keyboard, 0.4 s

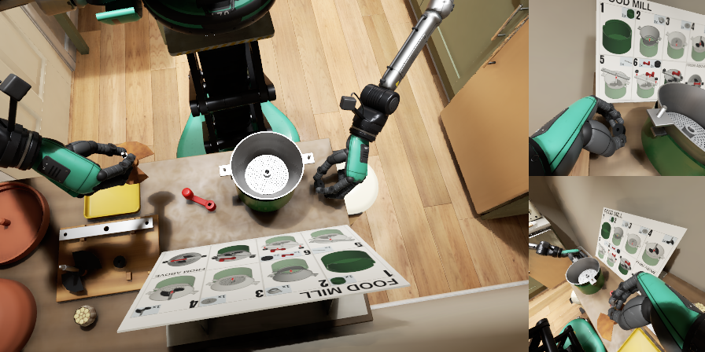R -248 573 254, 39 75 53, 64 19 -74, 4, tips 16 36 124, 23 55 125, 6 54 125, -10 42 58, -22 41 53. L 131 768 277, -67 72 -20, -27 1 96, 17, tips 15 -32 124, 24 -63 125, 6 -65 124, -10 -43 56, -22 -42 51. Base. Camera 800, 0 93 36, 100 0 0

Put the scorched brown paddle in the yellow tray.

R> a72 f57 s10 i2 q9 j4 x4 L> x15 thumb 1 0 0
